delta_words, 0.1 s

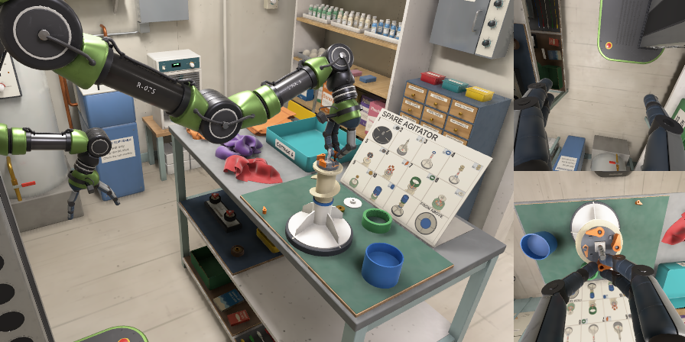R 232 500 980, -4 100 6, -53 -7 85, 1, tips 0 -10 145, 12 9 147, -12 7 147. L -514 802 1115, 9 99 5, -86 10 -50, 126, tips 0 75 145, 12 -74 147, -12 -74 147. Base. Camera 1645, 2 50 87, 100 -3 0

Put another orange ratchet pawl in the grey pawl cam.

R down 6 near 1 tipaway 0 close 1t500504499i500496499m500497499 L right 0 B500500500
